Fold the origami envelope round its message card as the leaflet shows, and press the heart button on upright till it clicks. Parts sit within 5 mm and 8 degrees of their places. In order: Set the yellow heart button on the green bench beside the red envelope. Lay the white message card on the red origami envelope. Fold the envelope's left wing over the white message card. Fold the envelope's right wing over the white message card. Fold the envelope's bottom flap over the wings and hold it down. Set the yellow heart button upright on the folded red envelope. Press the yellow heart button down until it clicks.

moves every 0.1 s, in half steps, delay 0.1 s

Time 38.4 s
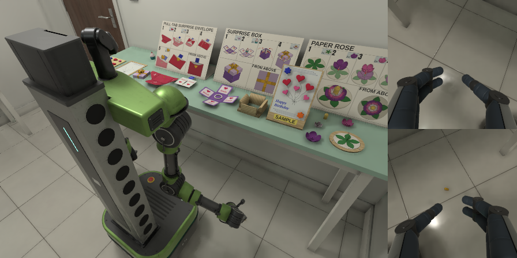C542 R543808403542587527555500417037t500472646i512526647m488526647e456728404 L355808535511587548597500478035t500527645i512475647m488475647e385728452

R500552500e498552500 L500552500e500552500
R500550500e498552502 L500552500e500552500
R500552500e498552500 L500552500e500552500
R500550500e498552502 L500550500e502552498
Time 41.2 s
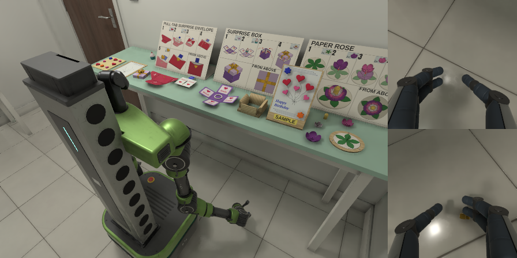C542 R560854431544583535557505418037t500472646i512526647m488526647e472763399 L355841535511587548597500477035t500527645i512475647m488475647e386762452

R494518497
R489508495
R485500492
R483496492
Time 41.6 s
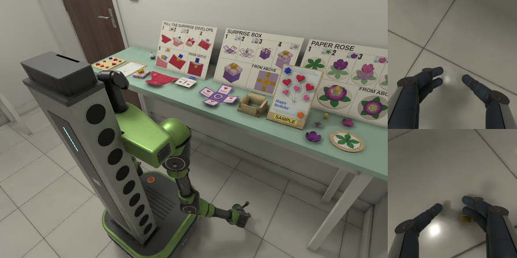C542 R559858431544583535557505418037t500472646i512526647m488526647e474763399 L355841535511587548597500477035t500527645i512475647m488475647e386762452

R481496492
R481496492
R479498492
R479498492
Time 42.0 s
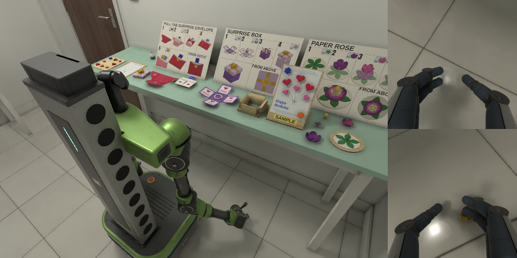C542 R556857430544583535557505418037t500472646i512526647m488526647e471763399 L355841535511587548597500477035t500527645i512475647m488475647e386762452

R483498492
R485496492
R487486494
R491478495500500502500
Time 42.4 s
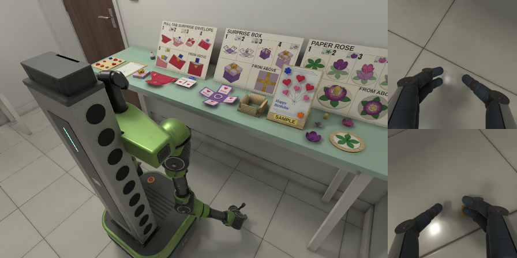C542 R553857428544583535557505418037t500472646i512526647m488526647e467763399 L355841535511587548597500477035t500527645i512475647m488475647e386762452

R499480494493506511500
R505490491486512521500
R509498489481516528500
R510500487478518532500
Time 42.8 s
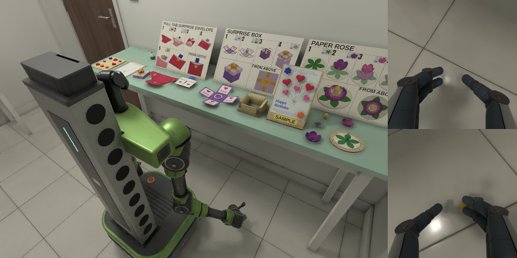C542 R552854427540586531554505416037t500472646i512526647m488526647e465763399 L355841535511587548597500478035t500527645i512475647m488475647e386762452

R510500487478518532500
R512500487476518532500
R509502489478516532500
R511502489478516534500
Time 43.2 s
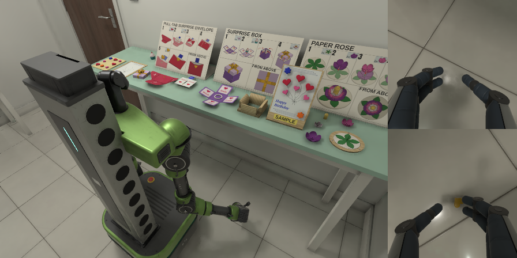C542 R553854425525596515544503410037t500472646i512526647m488526647e470763399 L355841535511587548597500477035t500527645i512475647m488475647e386762452

R510504487478518534500
R512502487479516530500
R507502491484512520500
hold
